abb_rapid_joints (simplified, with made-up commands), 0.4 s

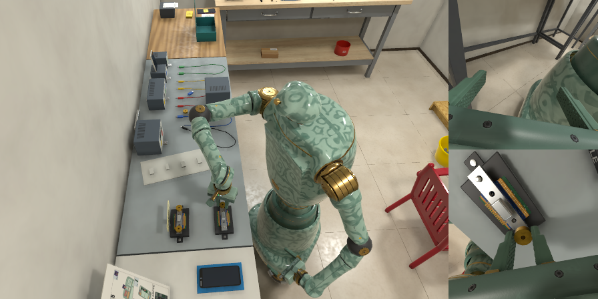R joints 106 9 -98 99 -117 99 14, 436 20 904, -1 0 -100, 71 -71 0, 25. L joints -10 30 -13 67 141 -80 73, 238 224 566, 21 -91 -34, -96 -25 7, 110. Torso joints 253. Base. Camera 724 615 2029, -29 -58 -76, -90 44 1
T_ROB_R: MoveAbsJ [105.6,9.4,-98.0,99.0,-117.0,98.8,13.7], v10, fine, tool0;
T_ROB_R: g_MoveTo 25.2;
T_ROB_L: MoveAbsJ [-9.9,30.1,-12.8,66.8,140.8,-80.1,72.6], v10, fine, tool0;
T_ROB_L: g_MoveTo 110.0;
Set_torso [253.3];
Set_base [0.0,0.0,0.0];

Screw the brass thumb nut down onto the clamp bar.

T_ROB_R: MoveAbsJ [100.5,9.8,-92.2,98.7,-124.6,106.3,61.6], v60, fine, tool0;
T_ROB_R: g_MoveTo 0.2;
T_ROB_L: MoveAbsJ [-10.0,30.1,-12.8,66.8,140.8,-80.1,72.6], v10, fine, tool0;
